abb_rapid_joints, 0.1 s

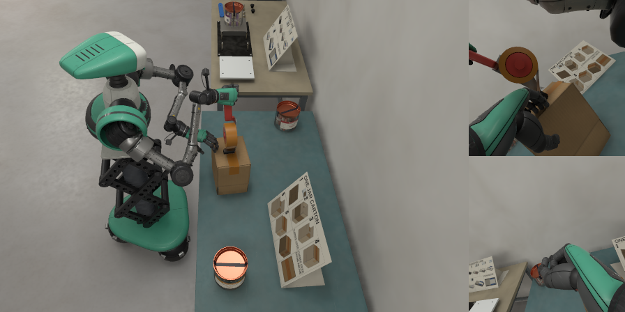R joints 47 22 -27 127 26 -82 93, 507 -14 1247, 38 79 -48, 92 -39 8, 0, tips 34 65 102, 20 42 63, 6 40 64, -10 37 60, -22 34 58. L joints 70 15 -101 121 -5 -84 90, 369 -140 986, 45 -21 -87, -79 35 -50, 60, tips 15 -11 124, 21 -84 125, 4 -87 125, -12 -84 121, -27 -86 109. Torso joints 324. Base. Camera 265 -1183 2209, 14 62 -77, 98 -17 4
T_ROB_R: MoveAbsJ [46.6,21.8,-27.0,126.6,26.0,-81.7,92.6], vmax, fine, tool0;
T_ROB_R: g_MoveTo 0.0;
T_ROB_R: Set_thumb [34.3,65.3,101.6];
T_ROB_R: Set_index [20.3,42.1,63.5];
T_ROB_R: Set_middle [5.8,40.0,64.1];
T_ROB_R: Set_ring [-9.9,37.2,60.4];
T_ROB_R: Set_little [-22.5,34.0,58.4];
T_ROB_L: MoveAbsJ [69.8,14.9,-100.9,121.4,-4.8,-84.3,90.3], vmax, fine, tool0;
T_ROB_L: g_MoveTo 59.6;
T_ROB_L: Set_thumb [15.0,-10.6,124.1];
T_ROB_L: Set_index [20.8,-83.5,125.5];
T_ROB_L: Set_middle [3.9,-86.7,125.4];
T_ROB_L: Set_ring [-12.1,-84.0,121.4];
T_ROB_L: Set_little [-27.3,-85.9,109.1];
Set_torso [324.4];
Set_base [0.0,0.0,0.0];

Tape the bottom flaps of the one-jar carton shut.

T_ROB_R: MoveAbsJ [46.9,19.1,-30.7,125.1,21.7,-80.7,94.0], vmax, fine, tool0;
T_ROB_R: Set_thumb [33.9,65.6,101.8];
T_ROB_R: Set_index [19.8,42.7,62.7];
T_ROB_R: Set_middle [5.9,40.2,63.6];
T_ROB_R: Set_ring [-10.3,43.2,50.9];
T_ROB_R: Set_little [-23.8,40.2,44.5];
T_ROB_L: MoveAbsJ [69.5,14.9,-100.8,120.4,-2.8,-83.2,89.9], vmax, fine, tool0;
T_ROB_L: g_MoveTo 44.2;
T_ROB_L: Set_thumb [15.2,-10.3,124.3];
T_ROB_L: Set_index [20.8,-78.7,125.4];
T_ROB_L: Set_middle [4.9,-73.8,125.3];
T_ROB_L: Set_ring [-12.2,-83.9,121.4];
T_ROB_L: Set_little [-27.3,-86.0,109.1];
Set_base [-0.1,0.1,0.0];
